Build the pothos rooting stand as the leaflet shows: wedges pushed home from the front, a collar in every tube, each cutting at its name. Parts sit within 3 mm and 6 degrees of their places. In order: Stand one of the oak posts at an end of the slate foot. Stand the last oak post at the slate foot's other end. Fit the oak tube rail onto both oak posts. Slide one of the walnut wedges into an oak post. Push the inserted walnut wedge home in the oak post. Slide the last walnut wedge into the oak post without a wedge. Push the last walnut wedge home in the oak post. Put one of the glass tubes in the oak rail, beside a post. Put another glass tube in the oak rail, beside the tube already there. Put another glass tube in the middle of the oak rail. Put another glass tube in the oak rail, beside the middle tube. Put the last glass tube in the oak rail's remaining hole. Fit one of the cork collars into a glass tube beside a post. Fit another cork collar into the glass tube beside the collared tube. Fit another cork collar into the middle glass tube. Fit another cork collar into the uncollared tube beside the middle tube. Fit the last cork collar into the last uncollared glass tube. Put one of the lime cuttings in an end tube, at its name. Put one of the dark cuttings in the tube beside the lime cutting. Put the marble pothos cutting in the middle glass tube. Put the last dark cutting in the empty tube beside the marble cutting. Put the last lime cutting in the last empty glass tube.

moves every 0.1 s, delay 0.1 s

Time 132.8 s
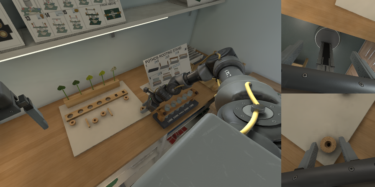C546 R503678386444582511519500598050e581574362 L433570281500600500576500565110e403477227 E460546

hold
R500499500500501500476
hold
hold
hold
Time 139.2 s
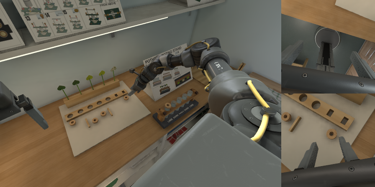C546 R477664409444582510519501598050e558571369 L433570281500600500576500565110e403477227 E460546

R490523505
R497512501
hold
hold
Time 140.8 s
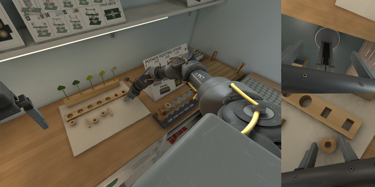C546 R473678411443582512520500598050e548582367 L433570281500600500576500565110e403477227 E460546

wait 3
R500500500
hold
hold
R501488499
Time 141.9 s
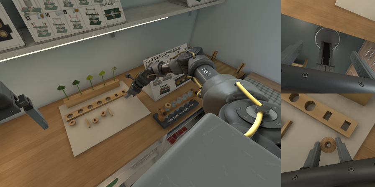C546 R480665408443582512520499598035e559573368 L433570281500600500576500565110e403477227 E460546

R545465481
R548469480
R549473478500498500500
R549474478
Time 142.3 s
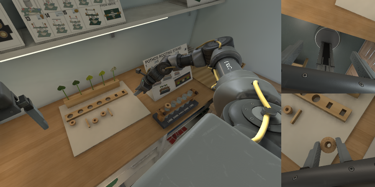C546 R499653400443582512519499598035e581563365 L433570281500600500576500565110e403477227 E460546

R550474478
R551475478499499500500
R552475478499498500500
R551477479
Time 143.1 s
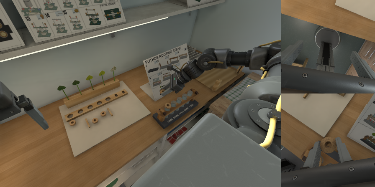C546 R539638384443582510516500599035e619555339 L433570281500600500576500565110e403477227 E460546

R542516482500499500500e522502472
R526522489e510503487
R513524495
R503516499
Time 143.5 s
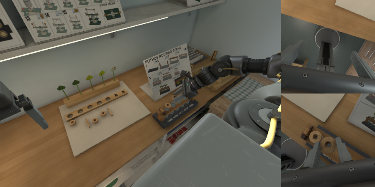C546 R549646380443581509515500599035e624556333 L433570281500600500576500565110e403477227 E460546

hold
hold
hold
hold
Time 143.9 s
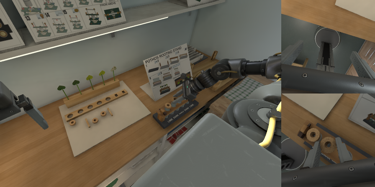C546 R549647380443582509516500599035e624556333 L433570281500600500576500565110e403477227 E460546

R500502499
R499505500
R499507500
R499507500
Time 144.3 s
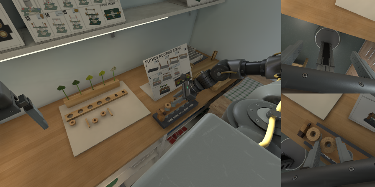C546 R549649380443582509516500599035e623556334 L433570281500600500576500565110e403477227 E460546

R500507499
R500507500
R500507500
R500505500
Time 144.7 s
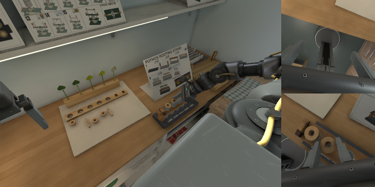C546 R549652380443581509516500599035e622556335 L433570281500600500576500565110e403477227 E460546

R500503500
hold
hold
hold
hold
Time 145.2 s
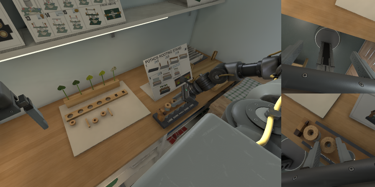C546 R549652380443581509516500599035e622556336 L433570281500600500576500565110e403477227 E460546

R500501500500500500511
hold
hold
hold
R501493500
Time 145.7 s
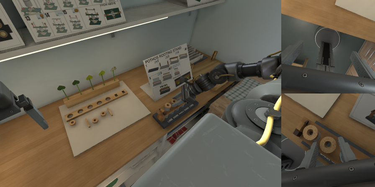C546 R549652380443581509516500599046e622556335 L433570281500600500576500565110e403477227 E460546

R504483499
R501476498
R492475497
R476477496499500500504
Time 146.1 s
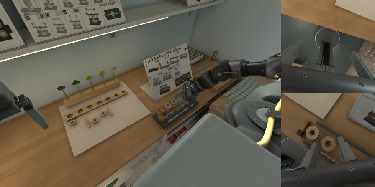C546 R549646379443581509516500599046e624555332 L433570281500600500576500565110e403477227 E460546

R459480497
R446485497
R441492497500500499500
R440499498
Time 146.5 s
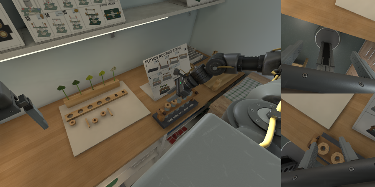C546 R533639378443582509516500599050e617556341 L433570281500600500576500565110e403477227 E460546

R440505499500501500500
R440510499500501500500e453503540
R442514500e448502538
R442516501501501500500e446505534
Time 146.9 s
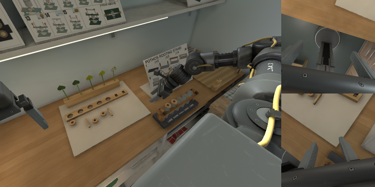C546 R506642378444582509517500599050e599557356 L433570281500600500576500565110e403477227 E460546

R442518500
R442517498500501500500
R442515498
R442515498
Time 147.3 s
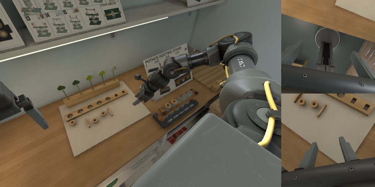C546 R483649377444582510518500598050e577561366 L433570281500600500576500565110e403477227 E460546

R442516497
R442517497500501500500
R442519498e439514505
R444522498501501500500
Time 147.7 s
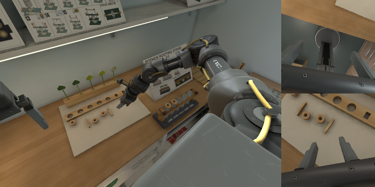C546 R463655376444582510519501598050e553567370 L433570281500600500576500565110e403477227 E460546

R447526499
R457529499
R470530501
R484523501
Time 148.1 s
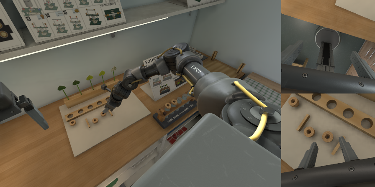C546 R442667376444582511519500598050e534576368 L434570281500600500576500565110e403477227 E460546

R495512501500501501500
hold
hold
hold
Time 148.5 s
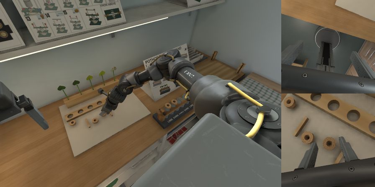C546 R440670376443582511520500598050e532578367 L433570281500600500576500565110e403477227 E460546

R499508500
R497515500501500499500
R497518500
R497516501
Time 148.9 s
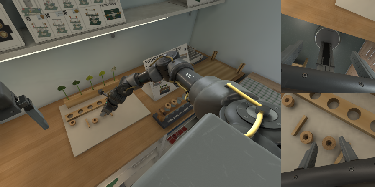C546 R440675376444582512520499598050e530581365 L433570281500600500576500565110e403477227 E460546

R498512501
R499507500
R500503500
hold
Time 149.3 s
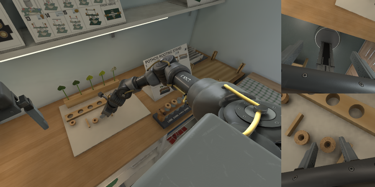C546 R439678376444582512520499598050e528584364 L433570281500600500576500565110e403477227 E460546

R500500500
R500500500500500500476
hold
hold
hold
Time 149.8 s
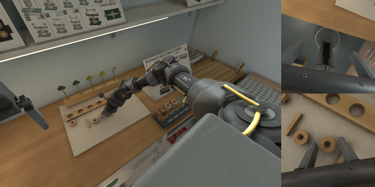C546 R439679376444582512520499598034e528584364 L433570281500600500576500565110e403477227 E460546

hold
hold
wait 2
R501488499
R504476500
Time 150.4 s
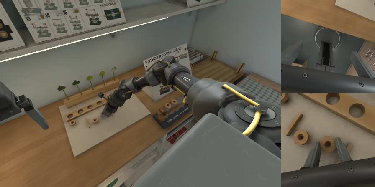C546 R439677376444582512520499598034e529583364 L433570281500600500576500565110e403477227 E460546

R517466502
R531465503499499500500
R545466504e547470512
R551471504
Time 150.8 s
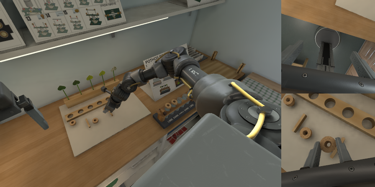C546 R450664377444582511519500598034e542573369 L433570281500600500576500565110e403477227 E460546

R555475504500499500500
R556477504
R557479505
R557480505
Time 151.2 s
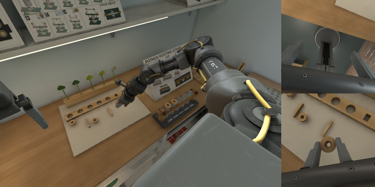C546 R471654379444582511519499598034e564565369 L433569281500600500576500565110e403477227 E460546

R558482505499499500500
R558483505
R559484506
R557483506
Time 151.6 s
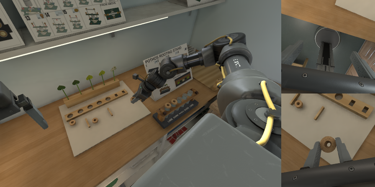C546 R497646382444582510518500598034e587559362 L433569281500600500576500565110e403477227 E460546

R557483505
R557482505500499500500
R557483505
R558485505
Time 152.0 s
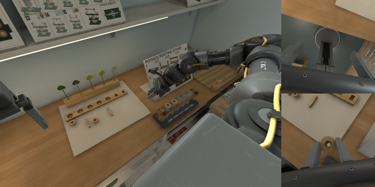C546 R517640384443582510517500599034e607556350 L433569281500600500576500565110e403477227 E460546

R558489505
R559492505499499499500
R559497504
R558503505
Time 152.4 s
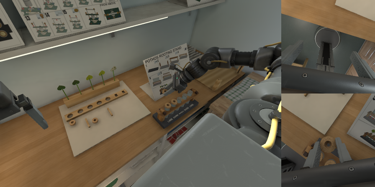C546 R540636386444582509516500599034e620555338 L433569281500600500576500565110e403477227 E460546

R553512504e517502478 Le500499500
R544518503
R528523502
R513525501
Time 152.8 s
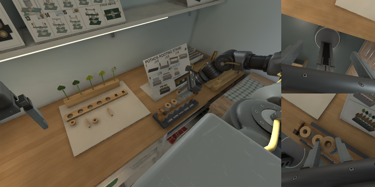C546 R559644387444582509516501599034e624556332 L433570281500600500576500565110e403477227 E460546

R503518501501499500500
hold
R500501499500500500500
hold
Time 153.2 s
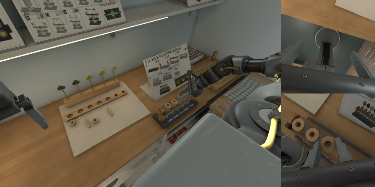C546 R559648387444582509515500599034e624556333 L433570281500600500576500565110e403477227 E460546

hold
R500501499
R500504499
R500506499
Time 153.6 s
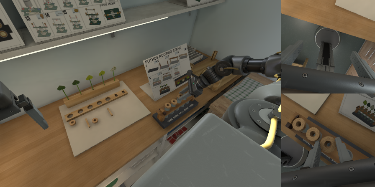C546 R559649387444582509515500599034e623556333 L433570281500600500576500565110e403477227 E460546

R500507500
R500506500
R500507500
R500507500
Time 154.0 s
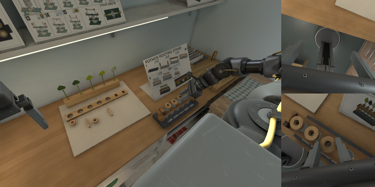C546 R559651387444582509515500599034e623556334 L433570281500600500576500565110e403477227 E460546

R499506500
hold
hold
hold
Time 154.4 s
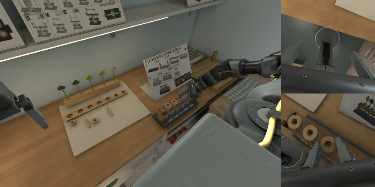C546 R559652387443582509515500599034e622557335 L433570281500600500576500565110e403477227 E460546

hold
R500501500500500500512
hold
hold
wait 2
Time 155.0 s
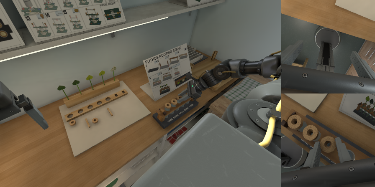C546 R559653387443582509515500599046e622557335 L433570281500600500576500565110e403477227 E460546

hold
R502493500
R504482499
R501474497
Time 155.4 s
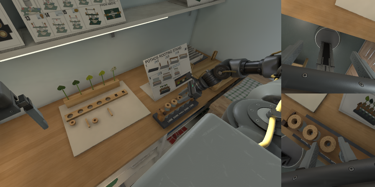C546 R560650387443582509515500599046e623556333 L433570281500600500576500565110e403477227 E460546

R492472495
R477474493500500500504
R460478491
R447483489
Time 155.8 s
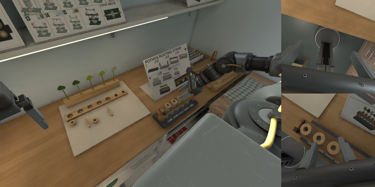C546 R550639384444582509516500599050e624555332 L433570281500600500576500565110e403477227 E460546

R442488488499501500500
R440493488
R441498488
R441502488
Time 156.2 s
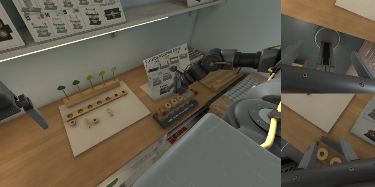C546 R529637380444582509517500599050e617555342 L433570281500600500576500565110e403477227 E460546

R442506488e464500535
R441509489e459500536
R442511490501501500500e453501535
R442513489e450504533
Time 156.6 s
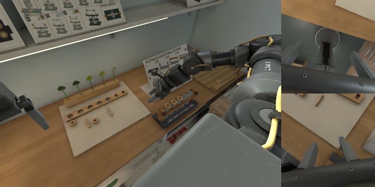C546 R503641375444582510517500598050e600556355 L433570281500600500576500565110e403477227 E460546

R443514489
R443516489
R442515490
R443514491500501501500
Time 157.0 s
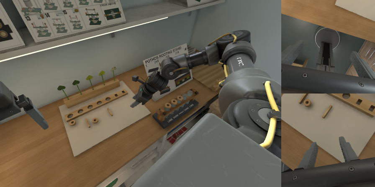C546 R483646371444582510517500598050e578560366 L433570281500600500576500565110e403477227 E460546

R443514491
R443515491e441510511
R443516490
R443517491
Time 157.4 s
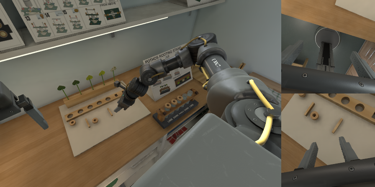C546 R458653367443582510518500598050e554564370 L433570281500600500576500565110e403477227 E460546

R443519490500501500500
R446522491
R449526492501501500500
R457529495501501500500
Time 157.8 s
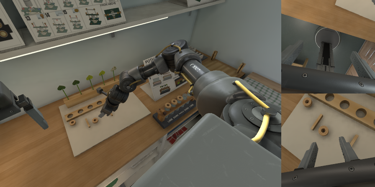C546 R439661364444582511519500598050e532572368 L433570281500600500576500565110e403477227 E460546

R471529497
R485523499
R495512500
R500503501
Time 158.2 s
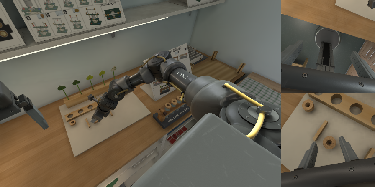C546 R430670362444582511519500598050e522579364 L433570281500600500576500565110e404477227 E460546

hold
hold
hold
hold
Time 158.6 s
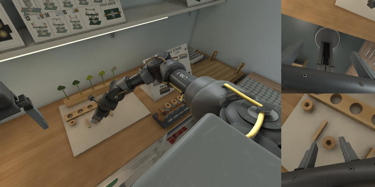C546 R431670363444582511520500598050e522579364 L433570281500600500576500565110e403477227 E460546

R498507500
R497514501
R496518500
R496516501
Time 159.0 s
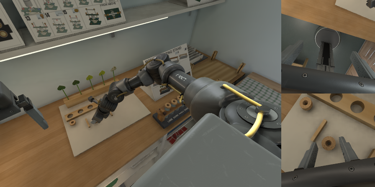C546 R429675363444582511520500598050e521582363 L433570281500600500576500565110e403477227 E460546

R497512500
R499508500
hold
hold
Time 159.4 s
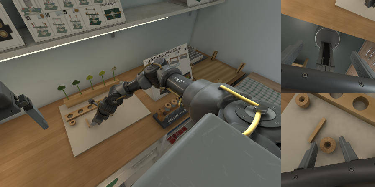C546 R429678363444582511520500598050e520585361 L433570281500600500576500565110e403477227 E460546

hold
R500500500500500500476
hold
hold
hold
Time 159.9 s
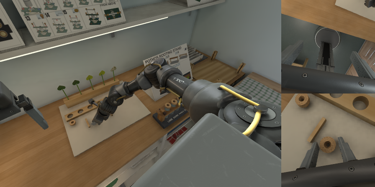C546 R429678363444582511520500598035e520585361 L433570281500600500576500565110e403477227 E460546

hold
hold
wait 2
R501488500
R504476501e505481508
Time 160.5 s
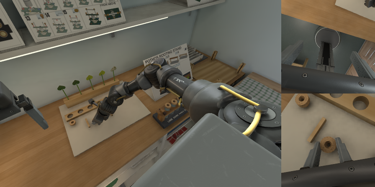C546 R429677363444582511520500598034e520584362 L433570281500600500576500565110e403477227 E460546

R516467504
R531466506
R544469509
R550472511
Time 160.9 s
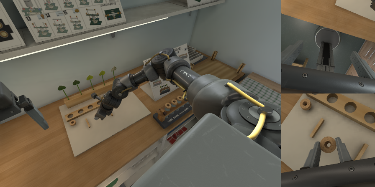C546 R439664365444582512520499598034e532574368 L433570281500600500576500565110e403477227 E460546

R554477512499499500500
R555480512
R556482513
R556483513500499500500e557483497
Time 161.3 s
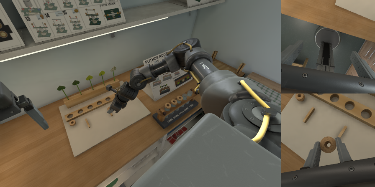C546 R464655371444582511519500598034e554567370 L433570281500600500576500565110e403477227 E460546

R556484513e555484493
R557486513e556483490
R556486513e554487486
R556486513
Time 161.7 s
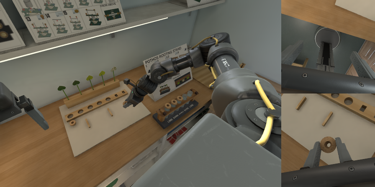C546 R486649377443582511518500598034e577561366 L433570281500600500576500565110e403477227 E460546

R556485513
R557485512500499500500
R557485512
R556485512
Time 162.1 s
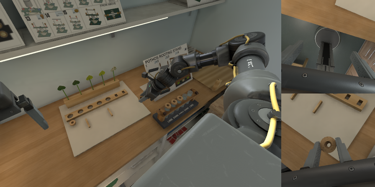C546 R506644381443582510518500598034e598557357 L433570281500600500576500565110e403477227 E460546

R556485512
R556486511
R557487511500499499500
R558490511
